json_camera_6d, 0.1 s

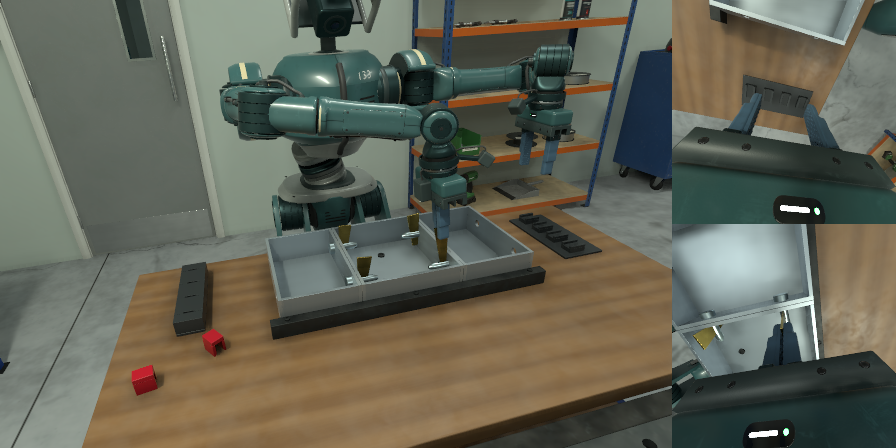R 203 14 793, 15 89 44, 25 40 -88, 2. L 434 -131 897, 5 90 43, -25 -41 88, 60. Base. Camera 489, -5 -90 -44
{"right": {"position": [0.203, 0.014, 0.793], "rotation": [0.956, -0.242, 0.164, 0.251, 0.395, -0.883], "gripper": 0.002}, "left": {"position": [0.434, -0.131, 0.897], "rotation": [-0.966, 0.152, -0.209, -0.253, -0.406, 0.878], "gripper": 0.060}, "base": [0.000, 0.000, 0.000]}

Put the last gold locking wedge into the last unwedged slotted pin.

{"right": {"position": [0.205, 0.016, 0.795], "rotation": [0.956, -0.243, 0.163, 0.251, 0.395, -0.884], "gripper": 0.000}, "left": {"position": [0.434, -0.131, 0.897], "rotation": [-0.966, 0.152, -0.209, -0.254, -0.406, 0.878], "gripper": 0.060}, "base": [0.000, 0.000, 0.000]}
